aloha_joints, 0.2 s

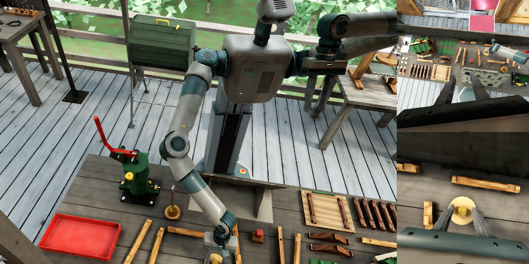R joints 73 27 -106 66 -111 55 65, 756 -255 24, 25 -7 -97, -26 -96 0, 55. L joints 141 25 -96 112 -62 87 -96, 484 63 647, 35 0 -94, 1 -100 0, 44. Torso joints 849. Base. Camera 1101 -467 1206, -68 15 -72, 14 99 8
[2.452, 0.445, -1.678, 1.950, -1.086, 1.519, -1.668, 0.34, 1.266, 0.478, -1.849, 1.144, -1.935, 0.952, 1.139, 0.43, 0.849, 0.000, 0.000, 0.000]

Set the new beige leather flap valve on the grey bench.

[2.452, 0.445, -1.678, 1.950, -1.086, 1.519, -1.668, 0.34, 1.266, 0.478, -1.849, 1.142, -1.933, 0.953, 1.137, 0.12, 0.849, 0.000, 0.000, 0.000]
